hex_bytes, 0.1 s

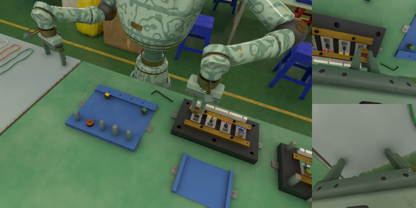R -411 630 851, 0 100 0, -80 0 60, 110. L 203 540 500, -1 100 0, -92 -1 39, 17. Base. Camera 644, 8 73 68, 99 -11 0

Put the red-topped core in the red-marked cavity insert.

8008008008008008000007EC6D880E7FF8047EAFFF800800800
